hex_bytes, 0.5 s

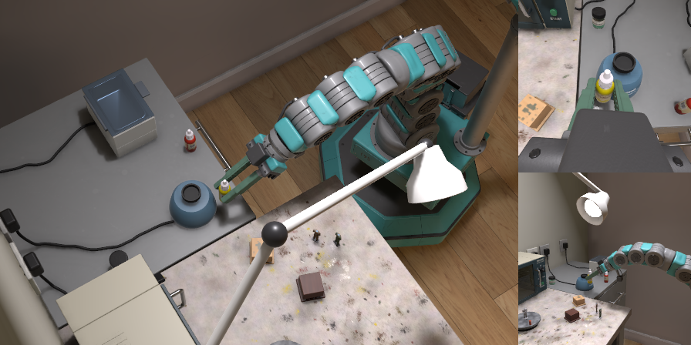R -45 1556 784, -71 61 -35, -44 0 90, 23. Camera 2403, 1 88 47, 100 -2 0

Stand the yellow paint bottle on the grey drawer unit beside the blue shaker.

6927E88CE7517F4886BCC
